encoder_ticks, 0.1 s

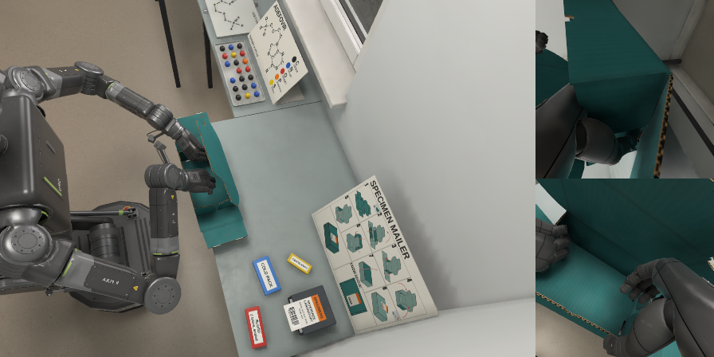R joints 55 28 -59 121 37 -97 68, 421 -49 131, -12 11 -99, 99 8 -12, 57, tips 15 10 125, 21 82 125, 4 82 125, -12 82 122, -28 83 109. L joints 29 42 -50 107 41 -34 -55, 497 113 22, 74 1 -68, -2 100 0, 0, tips 15 -39 124, 22 -52 125, 4 -51 125, -13 -49 122, -28 -50 109. Torso joints 276. Base. Camera 410 -531 1200, 21 37 -90, 95 -30 10
2672,2372,1373,3420,2472,944,2825,57,15,10,125,21,82,125,4,82,125,-12,82,122,-28,83,109,2378,2525,1476,3268,2512,1660,1426,0,15,-39,124,22,-52,125,4,-51,125,-13,-49,122,-28,-50,109,276,0,0,2048

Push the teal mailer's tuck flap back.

2687,2361,1348,3440,2420,938,2823,49,15,14,124,21,76,125,4,77,125,-12,77,122,-28,79,109,2371,2524,1476,3262,2506,1672,1423,0,16,-57,117,21,-44,122,5,-46,122,-11,-44,119,-27,-49,109,276,0,0,2048
